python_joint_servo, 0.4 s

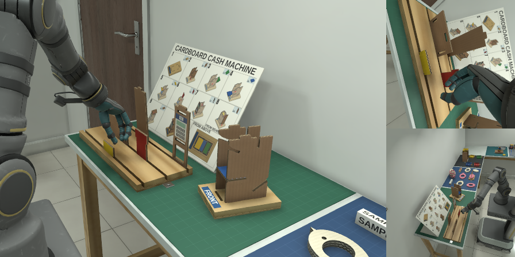R joints -33 19 24 110 -58 47 63, 383 297 71, 6 -35 -93, 91 39 -9, 17, tips 13 25 105, 18 54 105, 3 54 105. Torso joints 487. Base. Camera 34 -547 473, 52 76 -38, 83 -56 3
arm.servo_j([-0.578, 0.338, 0.423, 1.913, -1.010, 0.828, 1.100])
arm.gripper.move(0.017)
arm.move_thumb(0.013, 0.025, 0.105)
arm.move_index(0.018, 0.054, 0.105)
arm.move_middle(0.003, 0.054, 0.105)
torso.move(0.487)
base.move(0.000, 0.000, 0.000)

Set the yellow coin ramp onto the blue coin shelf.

arm.servo_j([-0.702, 0.452, 0.376, 1.788, -1.049, 0.845, 1.602])
arm.move_thumb(0.013, 0.024, 0.104)
arm.move_index(0.019, 0.054, 0.106)
